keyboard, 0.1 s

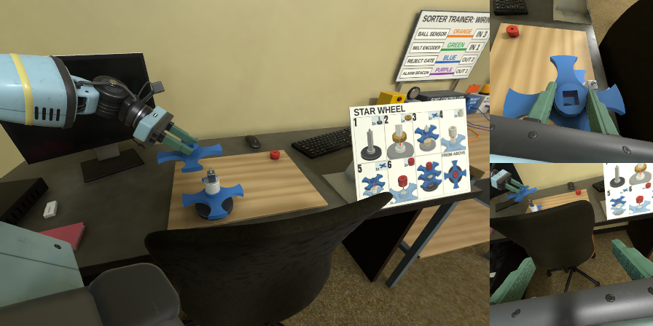R 267 153 -7, -26 44 86, 95 -1 30, 110. L -146 243 473, 80 60 2, 1 2 -100, 43. Base. Head 44 32. Camera 429, 0 53 85, 100 0 0

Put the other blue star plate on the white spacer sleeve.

L> d15 s10 q1 x10
